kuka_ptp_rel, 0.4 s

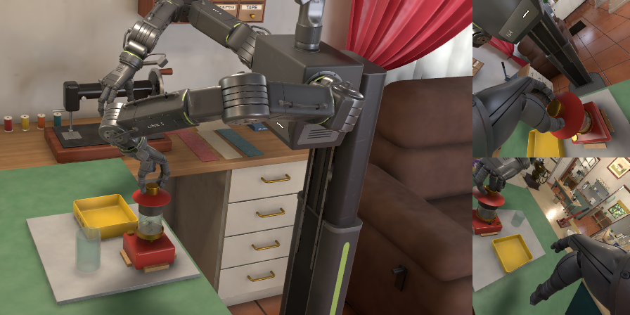R joints 126 66 -124 126 80 -48 34, 472 -203 1145, 0 0 -100, 87 49 0, 81, tips 13 -11 103, 20 89 104, 5 90 105, -8 34 56, -18 33 50. L joints 107 21 -126 79 148 -80 -120, 467 87 1067, 0 -1 -100, 92 39 0, 37, tips 13 -15 105, 19 -64 105, 5 -64 105, -8 -34 55, -18 -33 50. Torso joints 829. Base. Camera 906 1367 1793, -41 -81 -42, -91 40 11

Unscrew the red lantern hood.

R: PTP_REL {A1 0.02, A2 0.04, A3 0.00, A4 0.05, A5 -0.02, A6 -0.02, A7 0.02}
L: PTP_REL {A1 -0.02, A2 0.36, A3 0.03, A4 0.40, A5 0.15, A6 0.60, A7 0.70}
L: GRIP(30.0)
L: SET_thumb({thumb_x 0.1, thumb_y -4.9, thumb_z 0.0})
L: SET_index({index_x 1.0, index_y 3.8, index_z 0.0})
L: SET_middle({middle_x 0.0, middle_y 4.9, middle_z 0.0})
